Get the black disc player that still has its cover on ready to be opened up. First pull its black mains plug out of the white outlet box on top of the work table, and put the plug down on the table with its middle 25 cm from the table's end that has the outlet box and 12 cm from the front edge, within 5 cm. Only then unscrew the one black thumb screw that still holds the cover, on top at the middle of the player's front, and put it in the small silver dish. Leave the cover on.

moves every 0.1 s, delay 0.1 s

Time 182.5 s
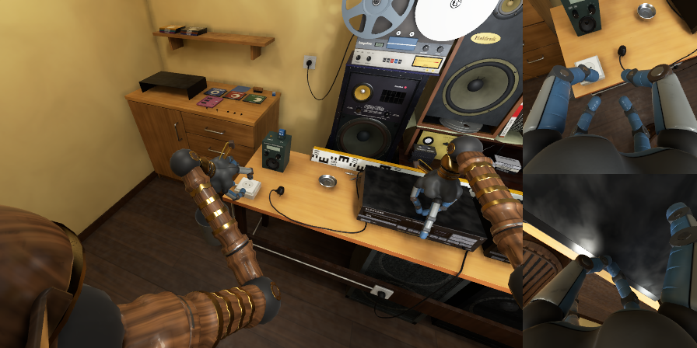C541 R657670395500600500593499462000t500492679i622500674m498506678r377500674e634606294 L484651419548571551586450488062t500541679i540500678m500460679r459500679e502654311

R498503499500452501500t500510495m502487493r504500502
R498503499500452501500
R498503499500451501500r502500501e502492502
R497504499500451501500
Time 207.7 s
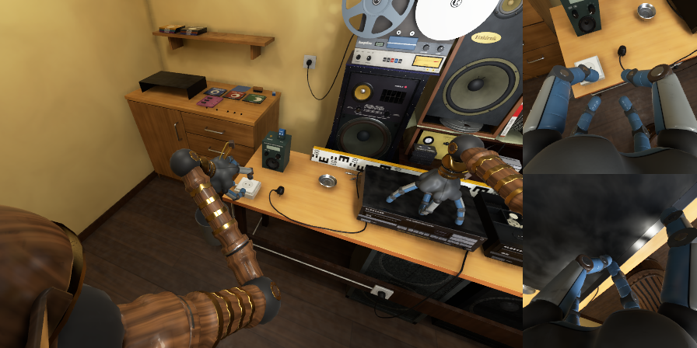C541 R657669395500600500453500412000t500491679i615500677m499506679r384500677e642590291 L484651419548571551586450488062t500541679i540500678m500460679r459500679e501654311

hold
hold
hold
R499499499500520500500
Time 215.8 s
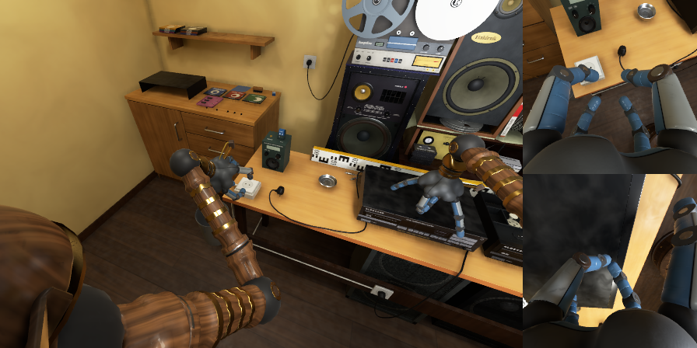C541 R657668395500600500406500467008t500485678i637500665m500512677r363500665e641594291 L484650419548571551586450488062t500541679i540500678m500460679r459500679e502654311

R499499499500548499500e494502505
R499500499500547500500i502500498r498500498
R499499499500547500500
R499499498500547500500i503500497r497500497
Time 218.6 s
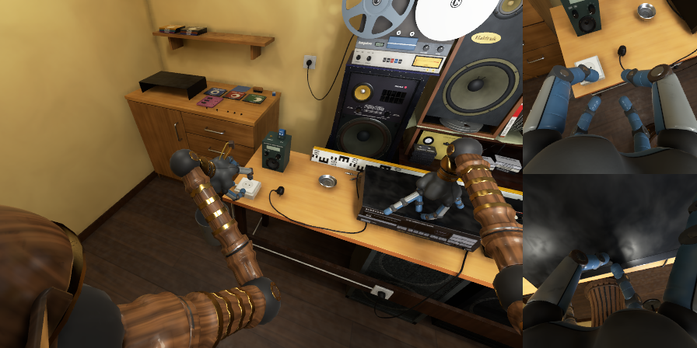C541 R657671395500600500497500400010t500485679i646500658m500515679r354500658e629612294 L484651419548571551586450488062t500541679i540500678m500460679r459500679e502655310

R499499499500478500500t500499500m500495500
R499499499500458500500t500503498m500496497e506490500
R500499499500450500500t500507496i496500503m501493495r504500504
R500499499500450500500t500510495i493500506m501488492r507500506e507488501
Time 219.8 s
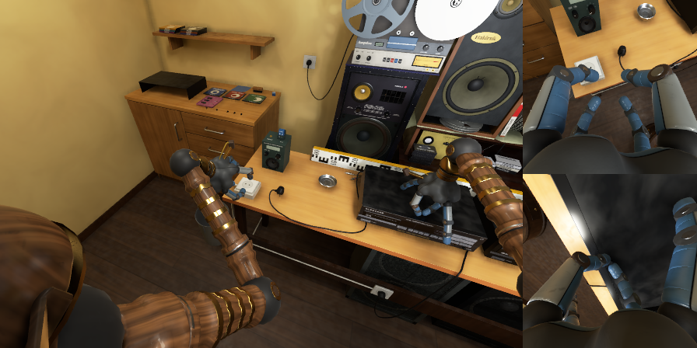C541 R657671395500600500598500519004t500488678i629500670m498512678r371500671e635604292 L484650419548571551586450488062t500541679i540500678m500460679r459500679e502654311

R498498500500453500500i491500504r505500503e501490504
R498498500500452501500i493500504m504489494r499500499
R498498500500452501500i494500503r499500499
R497499500500453500500r501500500
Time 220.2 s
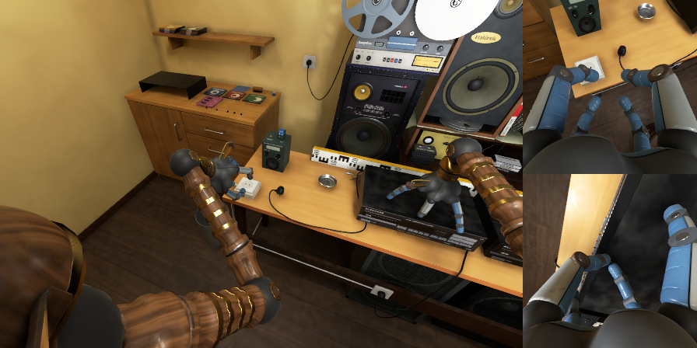C541 R657671395500600500561500579004t500488678i619500676m498512678r377500675e637602292 L484650419548571551586450488062t500541679i540500678m500460679r459500679e501654311

R497498499500453500500
R497498499500453500500r503500502e500491504
R497499499500453500500r504500502
R497498499500452500500
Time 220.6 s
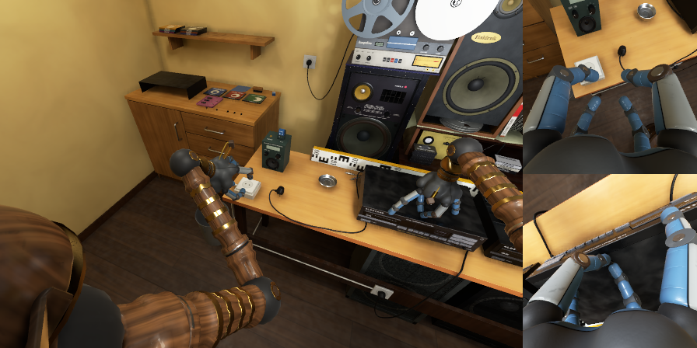C541 R657671395501600500484500599005t500488678i616500677m498513678r378500675e639599291 L484651419548571551586450488062t500541679i540500678m500460679r459500679e501655310

R497498499500452501500r501500500
R497499499500453500500r501500500
R497499499500453500500e499492505
R497498498500453500500r503500501
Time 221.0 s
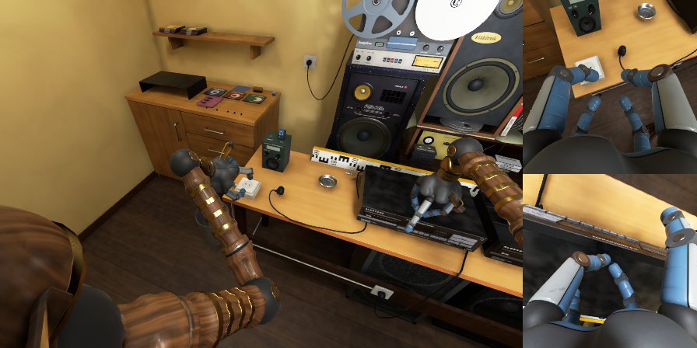C541 R657671395500600500428500570004t500488678i616500677m498512678r381500676e639598291 L484651419548571551586450488062t500541679i540500678m500460679r459500679e501655310

R497498498500453500500
R497499498499452500500
R497499498499452500500
R498498498500453500500e498494504
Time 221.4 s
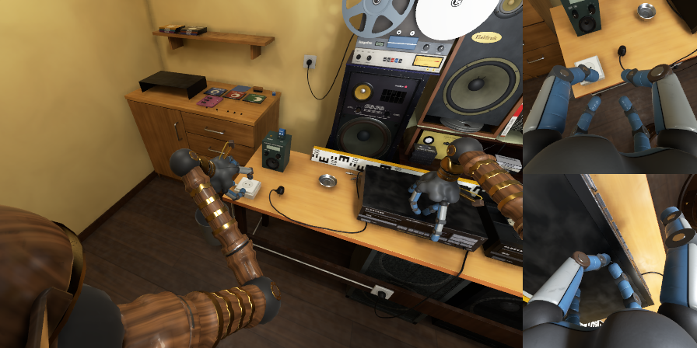C541 R657671395500600500400500504004t500488678i616500677m498512678r384500677e640595291 L484650419548571551586450488062t500541679i540500678m500460679r459500679e501654311

R498499497500453500500
R499499497500453500500
R499499498500453500500m504491495
R499499498500457500500t499506497m503493497e498491506
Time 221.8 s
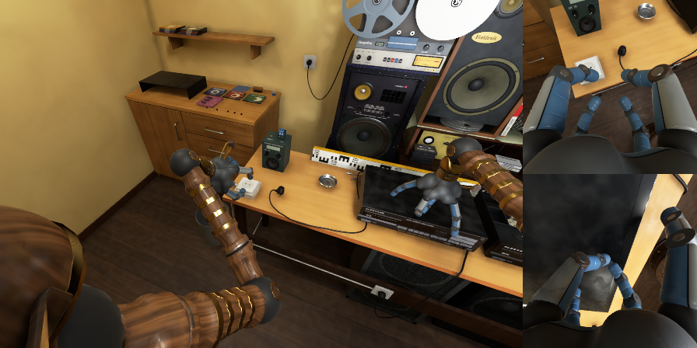C541 R657671395500600500428500430004t500488678i616500677m498512678r384500677e641594291 L484650419548571551586450488062t500541679i540500678m500460679r459500679e502654310

R499499498500475500500t500502499m501498499
Rt500499500m499500500
R499499498500500500500t500498500m499501499
Rt500498499m500502499
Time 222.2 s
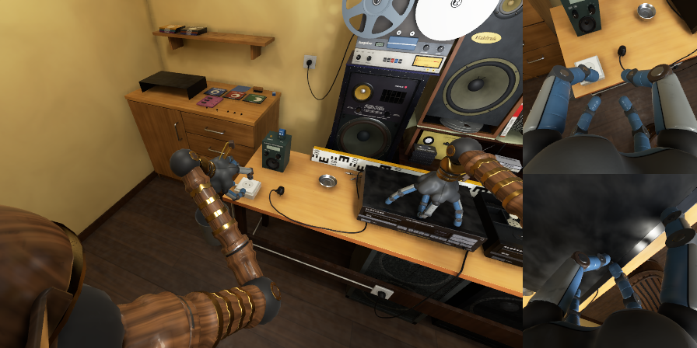C541 R657671395500600500454500411007t500486679i616500677m498513679r384500677e642591291 L484651419548571551586450488062t500541679i540500678m500460679r459500679e502655310

Rt500498500m500503500
R499499499t500496500m501504500
R499499499t500497500
Ri511500494r489500494
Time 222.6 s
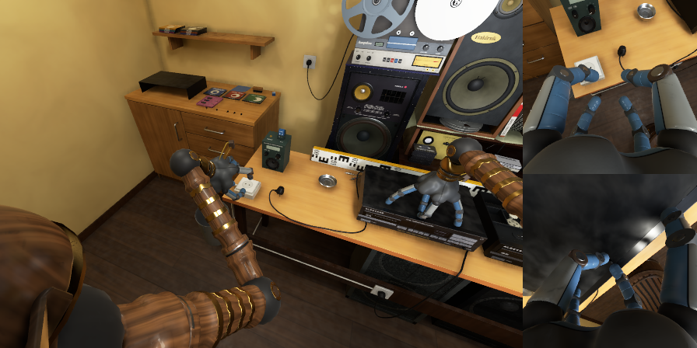C541 R657671395500600500453500412012t500484679i616500677m498515678r384500677e642592291 L484651419548571551586450488062t500541679i540500678m500460679r459500679e501654311

Ri517500491m501502500r483500491
Ri520500488r483500490
Ri518500488m501501501r484500489
Ri513500490r486500489
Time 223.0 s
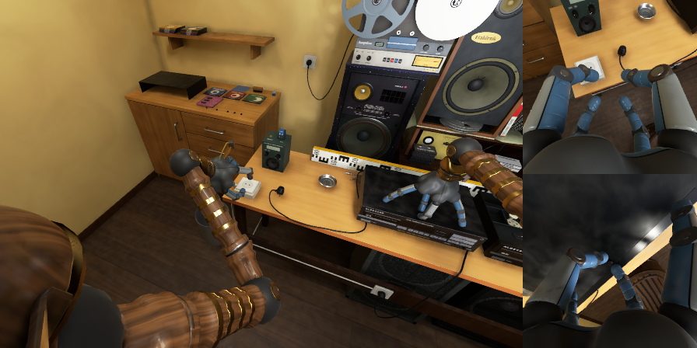C541 R657671395500600500453500412016t500482678i633500668m499518678r368500668e642592291 L484651419548571551586450488062t500541679i540500678m500460679r459500679e502654311

Ri510500492
Ri506500495r493500495
R499499499500504500500r496500497
R499499499500522500500
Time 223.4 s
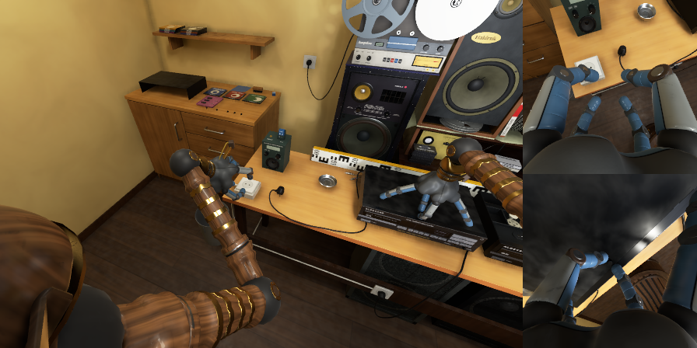C541 R657671395500600500453500412017t500482678i645500658m500518679r355500658e642592291 L484651419548571551586450488062t500541679i540500678m500460679r459500679e502654311

R499499499500539500500
R499499498500546500500r498500498
R498499498500548500500m500501500r496500496
R499498499500548500500
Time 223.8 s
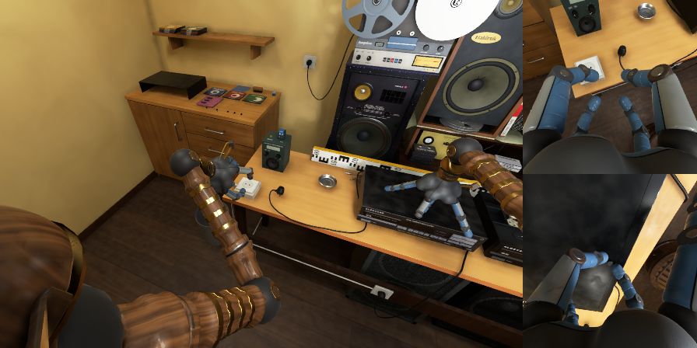C541 R657671395500600500412500452017t500482678i646500658m500518679r357500660e641594291 L484651419548571551586450488062t500541679i540500678m500460679r459500679e502654311

R499499499500547500500
R499499499500547500500e494502506
R499499499500547500500
R499498499500547499500
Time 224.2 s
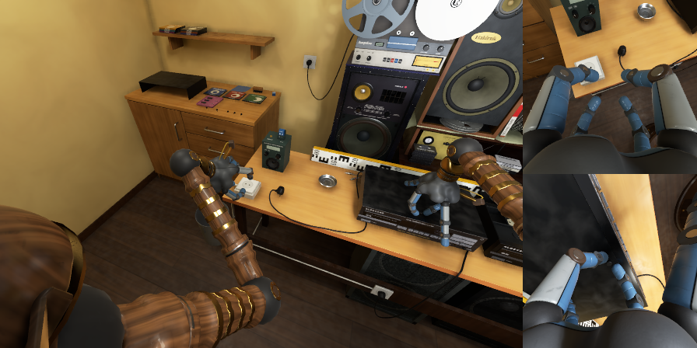C541 R657671395500600500403500523017t500482678i646500658m500519679r357500660e640596291 L484651419548571551586450488062t500541679i540500678m500460679r459500679e502654311

R498499499500547500500
R499499499500547500500e494501506
R499499498500547500500
R499498499500547500500
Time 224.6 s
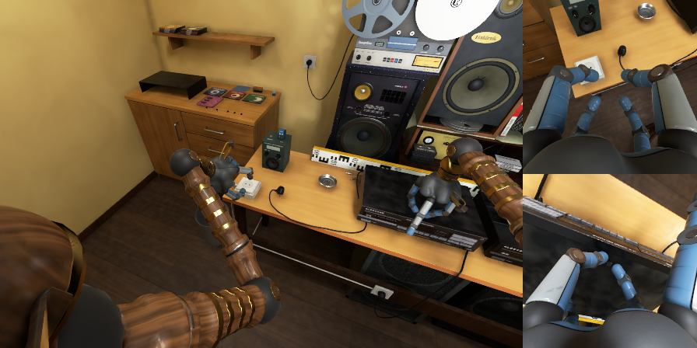C541 R656671395500600500435500576017t500482678i646500658m501519679r357500660e640598291 L484650419548571551586450488062t500541679i540500678m500460679r459500679e502654311

R499500499500547500500
R499499499500547500500e493502506
R498499499500547500500
R499499499500547500500
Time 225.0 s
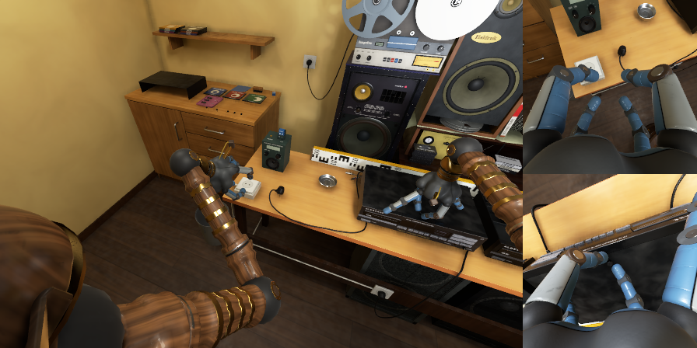C541 R657671395500600500502500600017t500482678i646500658m500519679r357500660e639600291 L484650419548571551586450488062t500541679i540500678m500460679r459500679e502654311

R499499498500547500500
R499498499500547500500e494501505
R498499499500547500500
R499499499500547499500
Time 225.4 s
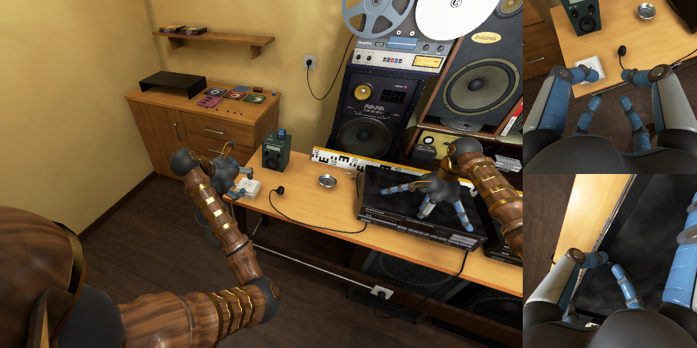C541 R657671395500600500568500573017t500482678i646500658m500519679r357500660e637602292 L484650419548571551586450488062t500541679i540500678m500460679r459500679e502654311

R499499498500547499500
R499499499500547500500e493502503
R499499499501547500500
R499499499500547500500
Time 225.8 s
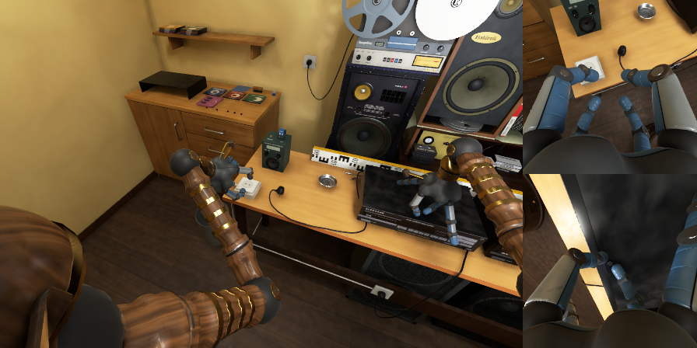C541 R657671395500600500600500500017t500482678i646500658m500519679r357500660e635605292 L484651419548571551586450488062t500541679i540500678m500460679r459500679e502654311

R498499499500547500500e493501506
R498498499500547499500
R500498498500548499500
R499499499500549500500
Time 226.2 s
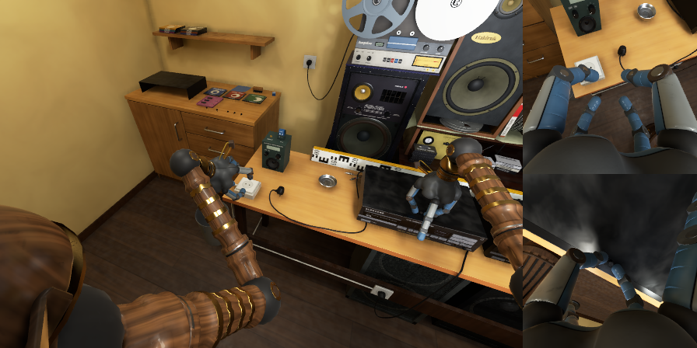C541 R657671395500600500575500434017t500482678i646500658m500519679r357500660e633608293 L484651419548571551586450488062t500541679i540500678m500460679r459500679e502655311

R499500499500549500500t500504500m500496500r497500497
R498499499500549499500m500495500
R499499499500544499500t500504500m500495500
R498499499500526500500t500504501m500494500
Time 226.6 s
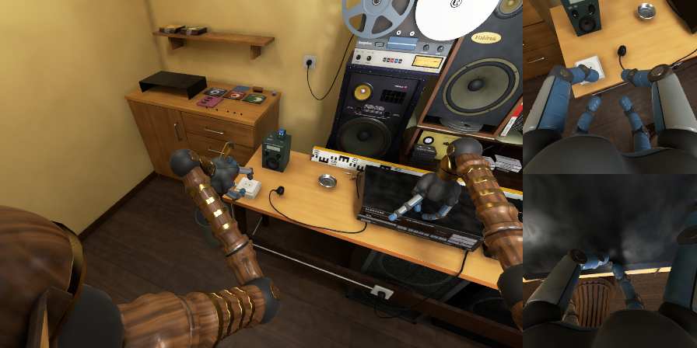C541 R657671395500600500510500400011t500485678i646500658m500516679r358500661e629611294 L484651419548571551586450488062t500541679i540500678m500460679r459500679e502655310

R498499499500503500500t500504501m500494500
R499499499500478499500t500499500m499494500
R500500499500458499500t500503497m500495496r497500497e504492500
R500500499500450500500t500506495i497500503m501491494r500500499e508487500
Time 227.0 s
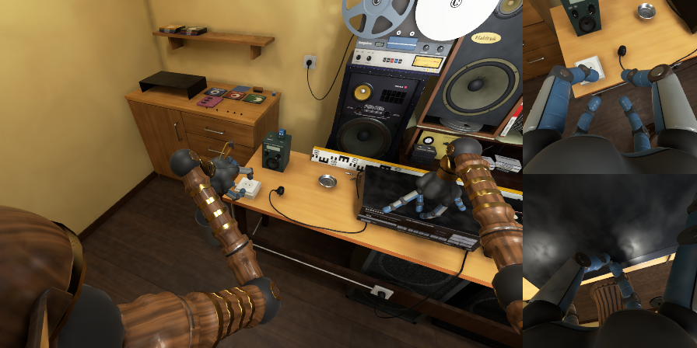C541 R657671395500600500518500402007t500486680i646500658m499512681r358500661e630610294 L484651419548571551586450488062t500541679i540500678m500460679r459500679e502655311

R500500499500449501500t500510495i492500507m502488492r504500503
R500499499500450501500t500508496i491500507r507500505
R499498499501452500500i490500508m503488493r506500504e505491502
R499498499501453500500i491500506r504500503
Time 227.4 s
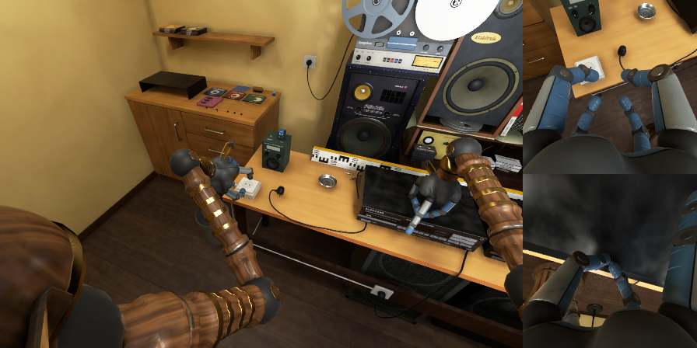C541 R657671395500600499581499441005t500488678i638500665m498512679r368500669e634607293 L484651419548571551586450488062t500541679i540500678m500460679r459500679e502654311

R499499499500452500500i492500506m504488493
R499499500500452500500i492500505r498500499
R499498500500453501500i493500504m504488493r499500499
R498498499500453500500i497500502e502490504
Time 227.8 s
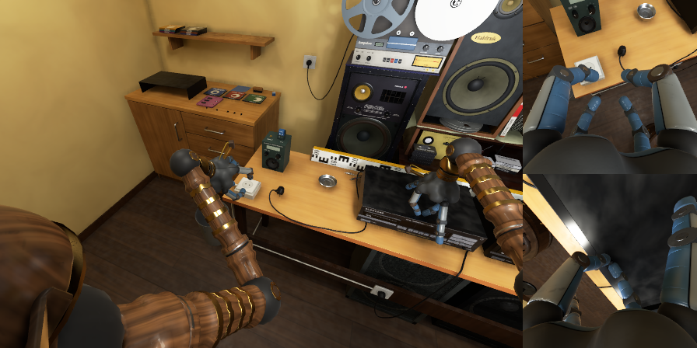C541 R657671395500600500599500510005t500488678i628500671m498512679r370500671e635605292 L484651419548571551586450488062t500541679i540500678m500460679r459500679e502655311

R498499500500453500500t499507496i496500502
R498499500500453500500t499507496i496500502r503500502
R498498499500453500500t499507496i498500501m505488493r505500503
R498498499500453501500t499507496i497500501e501491504
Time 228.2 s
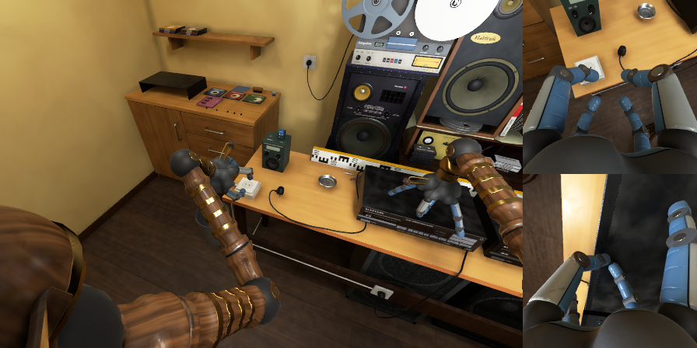C541 R657671395501600500568499573005t500488678i623500674m498512679r372500671e637603292 L484651419548571551586450488062t500541679i540500678m500460679r459500679e501655311

R497499499500453501500t499507496i497500501r502500501
R497499499500452500500t499507496r502500501
R497498499500452500500t499507496i496500502
R497499499500453500500t499507496i495500502r502500501e499491507
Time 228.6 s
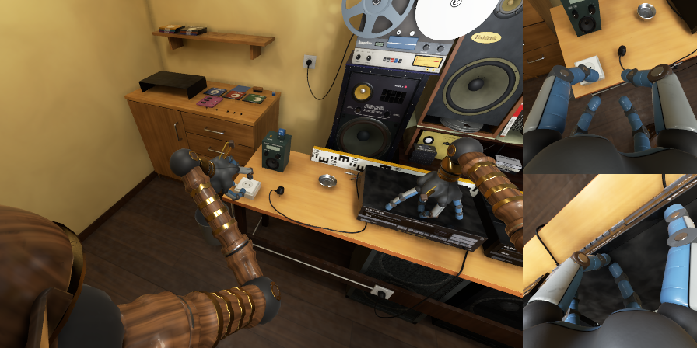C541 R657671395500600500511500599005t500488678i620500675m499512679r375500674e638600291 L484650419548571551586450488062t500541679i540500678m500460679r459500679e501654311

R497499499500453500500
R497498498500453500500
R497499498499453500500t499507496m505488493r502500501
R498499498499452500500
